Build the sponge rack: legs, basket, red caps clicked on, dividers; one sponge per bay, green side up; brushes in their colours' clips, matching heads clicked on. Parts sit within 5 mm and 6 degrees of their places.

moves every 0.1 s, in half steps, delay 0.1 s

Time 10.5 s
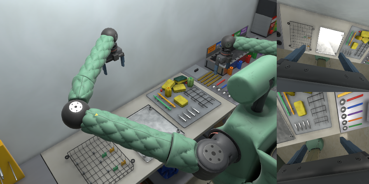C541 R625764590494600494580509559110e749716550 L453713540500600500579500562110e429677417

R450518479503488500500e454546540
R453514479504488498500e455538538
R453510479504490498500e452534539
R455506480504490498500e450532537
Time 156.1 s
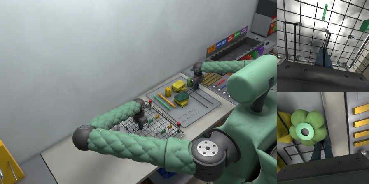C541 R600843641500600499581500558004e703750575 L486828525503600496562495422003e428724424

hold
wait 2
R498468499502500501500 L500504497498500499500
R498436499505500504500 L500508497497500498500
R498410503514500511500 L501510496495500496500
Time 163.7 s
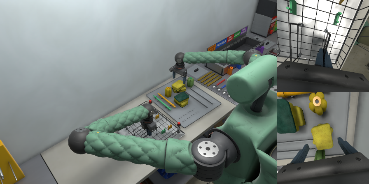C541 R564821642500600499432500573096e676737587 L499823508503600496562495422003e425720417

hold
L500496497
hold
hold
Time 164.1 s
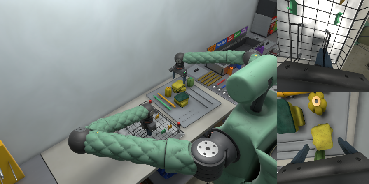C541 R564821642500600499432501573096e676737587 L499823508503600496562495422003e425720418

hold
hold
L501506498500498500500
L501514498
L502516497
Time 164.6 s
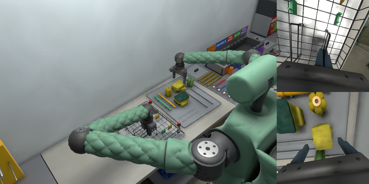C541 R564821642500600499432500573096e676737587 L499824508503600496562495422003e426720418

L502512497
L501510496
L500508497
L500504497500500500500
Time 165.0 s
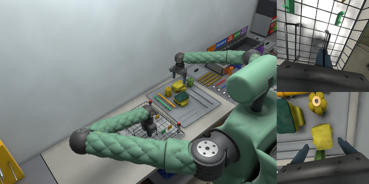C541 R564821642500600499432500573096e676737587 L500827508503600496563495422003e426722418

hold
hold
R487512487498498509500 L501502498498500499500
R479526478495494516500 L500508497497500498500
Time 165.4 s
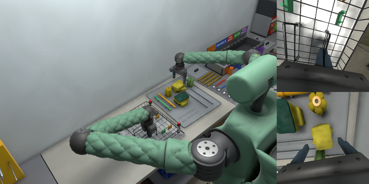C541 R564821642500600499432500573096e676737587 L500828508503600496563495422003e426723419

R482540481495496514500 L500512497495500496500
R489542489498498506500 L500510497
R491542493e467524500 L500504497498500499500
R496536495e469520501 L501500496
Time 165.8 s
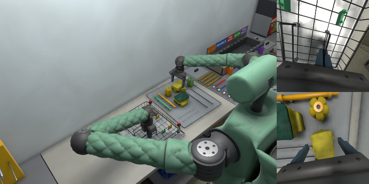C541 R560829639492600496430497572096e676742586 L500831508505600493562491422003e426725419

R497518498e476518499
Re477514500
R500496497
R501496496500500500462 L500498497500500500525
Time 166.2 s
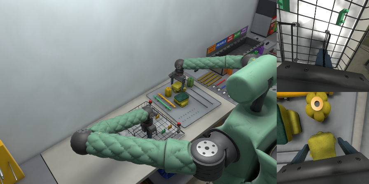C541 R560835639492600496430497571096e674744585 L500831508506600493562491422003e426725420

hold
hold
hold
hold
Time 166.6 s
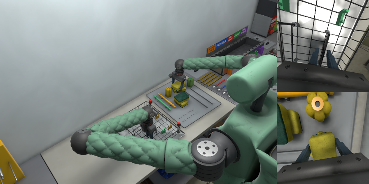C541 R560835639492600496430497571073e674744585 L500831508505600493562491422028e426725420

hold
hold
hold
hold
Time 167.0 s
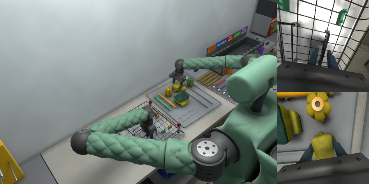C541 R560835639492600496430497571059e674744585 L500831508506600493562491422028e426725420

R501470498499500502500 L500470497
R499440494496500505500 L501444498500498497500e497472500
R485418471484502521500 L505428509498488486500
R468416440471502533500e521500496 L511430521497478472540
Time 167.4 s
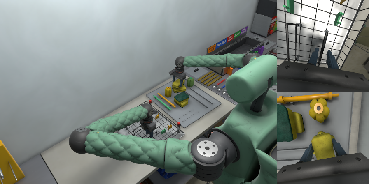C541 R559827638489599493430497572058e676742586 L500824508508599493563489423028e426721419

R453424408462502542500e522514492 L514442534495468458540
R437434385457502545500e518534486 L516456545495458448540
R433442374456502547500e518546484 L516462551496454441540
R433440374457502548500e514550483 L515462552494454439540
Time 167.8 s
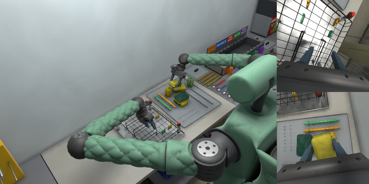C541 R549812618460586468433496574058e684744583 L503812517540591495573465442071e424723413

R434436373455502548500e510556480 L514460554494454439532
R439434376455502548500e502564478 L515458555496454441500
R438434378456502547500e495576474 L515458555494454442500
R438432378456504550500e488586470 L511458557494452439500
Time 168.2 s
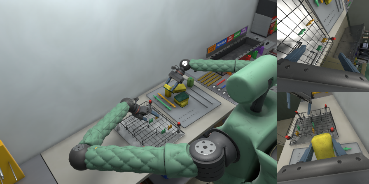C541 R535799592435554447435497576058e690753579 L506804529574566511566431469110e425735407

R439434379456504550500e481596465 L510458556494452439500
R445438389458502544500e471604459 L507458556496454441500
R456448407466502537500e463614450 L506456558496454441500
R469462435475502529500e463612446 L506458558494454442500
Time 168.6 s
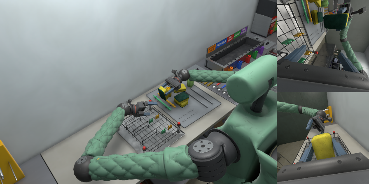C541 R523786568423513438437499578058e689771572 L508795542588531537537407491110e428751401

R484480462485500516500e470576461 L513460561495456445500
Re478534483 L525466562496462454500
L543480559498478473500e545584533
L562492554501490488500e549580551
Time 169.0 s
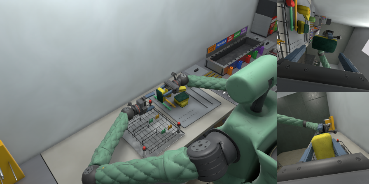C541 R520782562422500438438500578058e686785564 L511787555579503561503400501110e434767399

L563496546e548570555
L549496535e543554546
L528498519500500500500e529536531
hold
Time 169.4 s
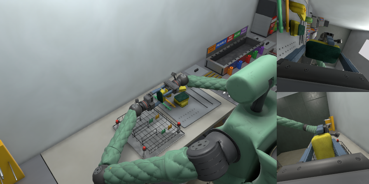C541 R520783563422500437437500578058e686785564 L522787564578500563500400500110e442781408

hold
hold
L500498497500500500485
L501498498
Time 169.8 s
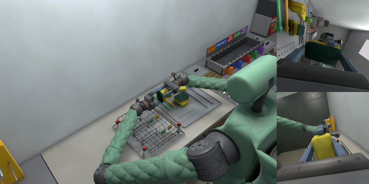C541 R520783562422500437437500578059e686785564 L522787564578500563500400500110e444782409

hold
hold
R498498496500500500531 L501496496
hold
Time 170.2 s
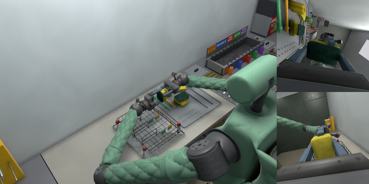C541 R520783562422500438438500578061e686785564 L523787565578500563500400501098e444782409

L502496497500500500495
R500496497 L502496497
L500496497502500501490
hold
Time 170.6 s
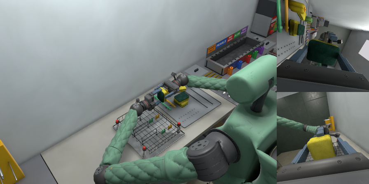C541 R520783562422500437437500578092e686785564 L523787565578500563500400501093e444782409

L500498497500500500505
hold
hold
hold
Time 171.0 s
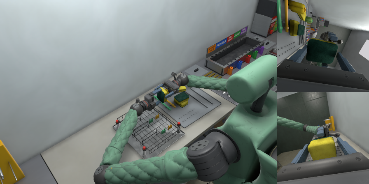C541 R520783562422500438438500578092e686785564 L523787565578500563500400500095e444782409

hold
hold
hold
R520498513 L489504471493500509500e485482486
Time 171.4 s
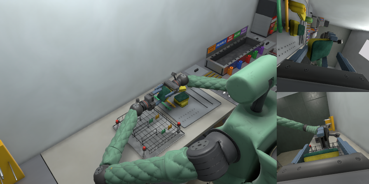C541 R520783562422500438438500578092e686785564 L523787565578500563500400501096e444782409

R539500528500502497500 L479514446483500522500e461444469
R546506538498510486500 L478524427473500535500e441400469
R542514538497520475518 L484530419466502544500e438376479
R538524540495528464500 L483536411461502550500e444370484
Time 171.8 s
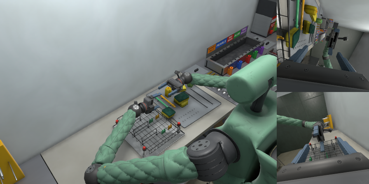C541 R528784569419505441442505581092e692781564 L519792554576524561518403515095e435770403

R533532539493534454500 L481538407458502554500e460392489
R530534536491536450500 L480538408458500551500e473418492
R528532532493536454500 L479534413460500548500
R527530531494534455500 L478530417464500546500
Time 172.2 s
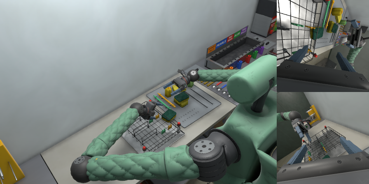C541 R535791577413530461468525591110e705763569 L515800535559565548550424541095e426746398

R528530529493532457500 L480528418464502546500
R528528529493532457500 L480528418463502544500
R531530529492534455500 L480526416463500544500
R535530530491534453500 L479526413462500546500e500458543
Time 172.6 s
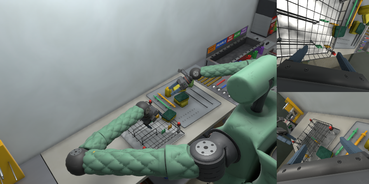C541 R541798584419556480501535594110e708744575 L511806518533590527570457556095e423733399

R536532528493536451500 L480526408460502548500e502460552
R540534534492540445500 L482530422465502541500e507474556
R543536536491542443500 L488534447478500528500
R547536537491544440500 L493528469488500516500
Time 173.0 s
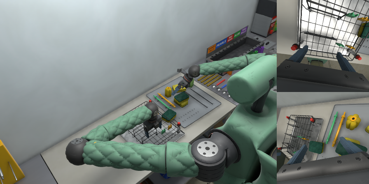C541 R549806592441581495539534586110e705734578 L507813502504600504578494563095e423725407

R547536534491544440500
R548532530490544441500e425490528 L499500494497502500500
R549530528491544443500
R541532522494536452500
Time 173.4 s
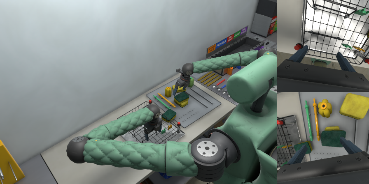C541 R560814600480598502575514565110e695731583 L506816499500600500578500562095e424726409

R524538511495522468500
R510528503497510485500
R504512498
hold
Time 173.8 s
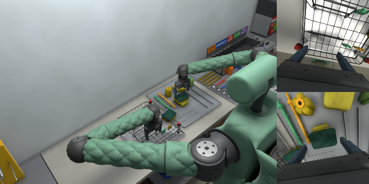C541 R564821603500600501585500553110e686732585 L506816499500600500578500562095e424726410

hold
hold
hold
hold
L501498498
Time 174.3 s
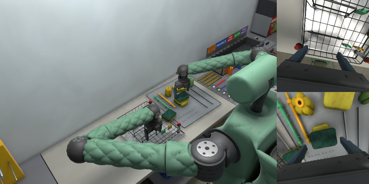C541 R564821603500600501585500553110e686732585 L506816499500600500578500562095e424726410

hold
hold
L502498497
hold
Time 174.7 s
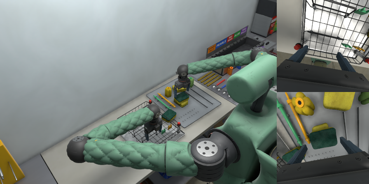C541 R564821603500600501585500553110e686732585 L506816499500600500578500562095e424726410

hold
R502514497498500499500
R504534498
R502542497
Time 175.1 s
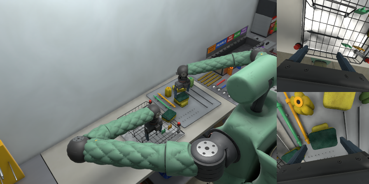C541 R565824603500600500585500553110e686733585 L506816499500600500578500562095e424726410

R500538497
R500536497e478516503 L500498497
R501530498
R501514498
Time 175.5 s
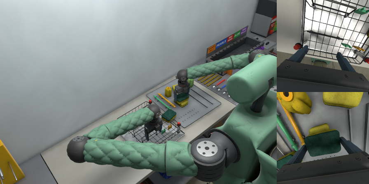C541 R565833603500600500585500553110e684737585 L506816499500600500578500562095e424726410

R501502496500502500500
R500496497
R500496497500500500481
hold
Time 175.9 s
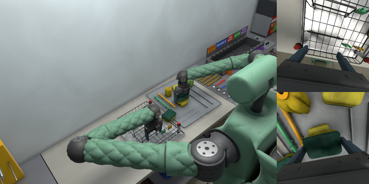C541 R565834603500600499585500553110e683737585 L506816499500600500578500562095e424726410

hold
hold
hold
hold
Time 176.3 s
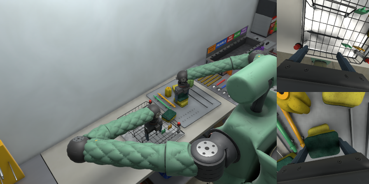C541 R565834603500600499585500553092e683737585 L506816499500600500578500562095e424726410

hold
R500468497500500500497 L470490489500500500515
R499442494500500500490 L438482482
R488430476500498500490 L413474475e485474428
R474438452500498500490 L400470472e486468421
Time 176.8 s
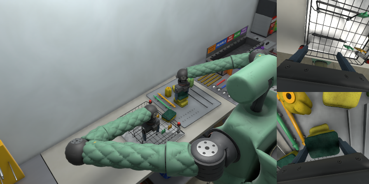C541 R564828603500600499585500553091e685735585 L500814498500600500578500562102e423724404

R462456432500498500504 L400470472
R473482451 L438484482
L481494495
L502498501
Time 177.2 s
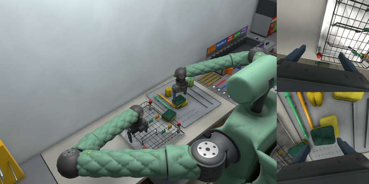C541 R559819592500600500584500554091e682733586 L482809493501600500578499562110e421719388

hold
hold
hold
R495494486 L492494494
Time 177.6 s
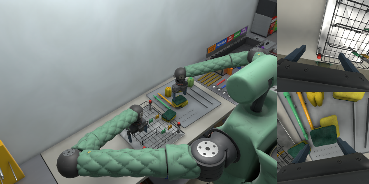C541 R559820592500600499584500554091e681733586 L482809493500600500578500562110e421719388

R490494480 L481492492
R487496472503498500500 L472490491
R481494465 L466488489
R468492440500498500500 L440480483
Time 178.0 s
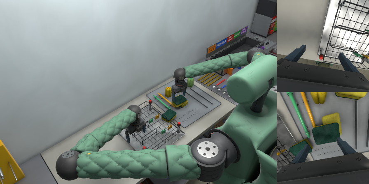C541 R557820589500600500584500555091e680734587 L478808492500600500578500562110e421718385

R455490414500498500500e440512509 L410474475e500484444
R446488400500496500500e427512509 L397470470e501480440
R445486401e424516507 L397470470e501484447
R445490399500498500500e419520506 L393470472e507488449
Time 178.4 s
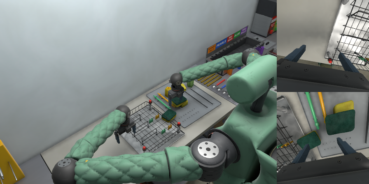C541 R548818573500600500583500556091e671735588 L461804488500600500578500562110e421715372

R445490399500496500500e416520503 L397470476e502492458
R448488401e413516501 L418474479e504494472
R448490404499498502500e411518497 L441480485e503496487
R448490401499498502500e407520493 L466486491
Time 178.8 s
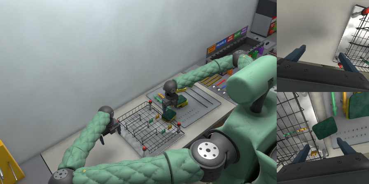C541 R536816552501600501582499558091e654738589 L440798483501600500578499562110e422712361

R448488401500496500500e403520491
R448488401500496500500e401520487
R446490400e400520483
R448490404499498502500e399516477
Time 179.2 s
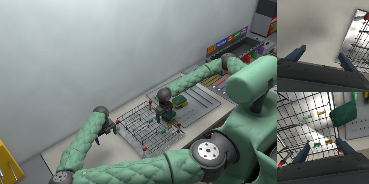C541 R524814530501600500580499560091e635742587 L435797481500600500578500562110e422712359

R448490401497496500500
R449488402
R452490409500498500500
R463506430
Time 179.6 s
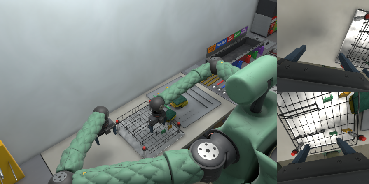C541 R512813509501600499579500561091e614745582 L435797481500600500578500562110e422712359

R479520456500498500500
R495516481
hold
hold
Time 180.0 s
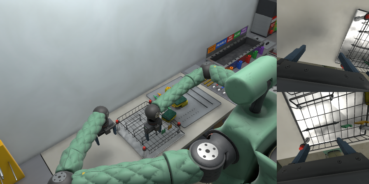C541 R506816498501600500578499562091e604749577 L435797481500600500578500562110e422712359

hold
hold
hold
hold
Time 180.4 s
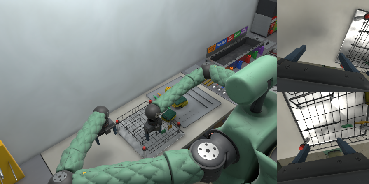C541 R506815498501600500578499562091e604749577 L435797482500600500578500562110e422712359

hold
hold
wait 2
R504498501 L504494501
R506498502
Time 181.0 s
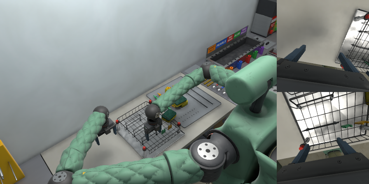C541 R506815499501600500578499562091e604749577 L435797482500600500578500562110e422712359

hold
hold
hold
R518498526499500502519e523494510
R534500557e553486523
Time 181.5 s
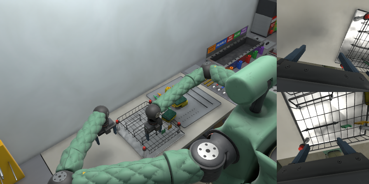C541 R507816499501600500578499562091e604749577 L435797482500600500578500562110e422712359

R549500584502504501500
R557500593
R558498598500504500500
R555500599e590486522
